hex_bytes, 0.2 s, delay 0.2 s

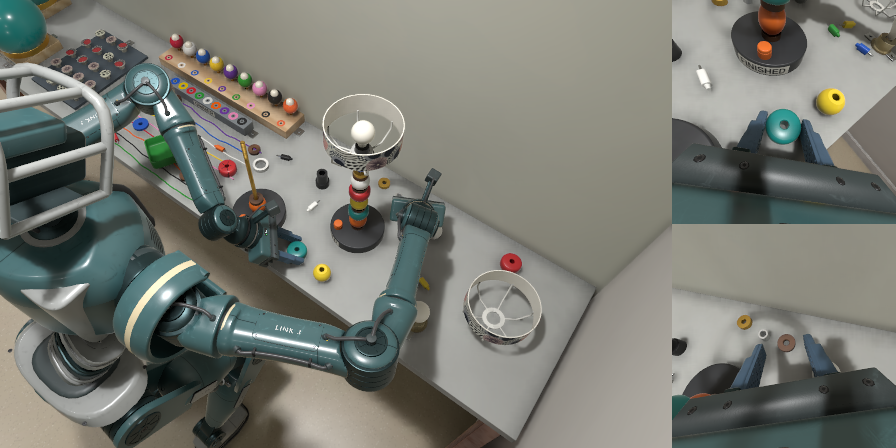R 179 963 651, 12 71 69, 99 0 -16, 53. L -96 1005 554, 70 71 9, 13 0 -99, 46. Base. Camera 1026, 0 85 53, 100 1 0

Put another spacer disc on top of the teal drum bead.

80080080080080080084886D800794800800800A72800800800
